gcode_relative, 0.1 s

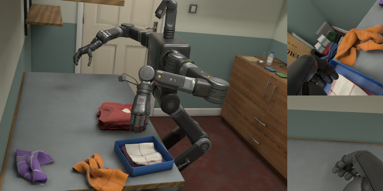R 465 -197 169, 10 56 -82, 98 -17 1, 60, tips 15 9 125, 21 84 126, 4 85 125, -12 85 122, -28 87 109. L 285 533 151, -2 -7 -100, -33 -94 8, 50, tips 14 -14 124, 21 -79 125, 4 -79 125, -13 -79 122, -28 -82 109. Base. Camera 586 1617 784, -26 -88 -40, -96 23 13

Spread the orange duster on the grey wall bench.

T1 G91 G1 X0.0 Y0.0 Z0.0 A0.0 B0.0 C0.0 S60.0
T2 G91 G1 X6.6 Y1.5 Z1.3 A0.6 B-0.1 C-4.0 S50.1
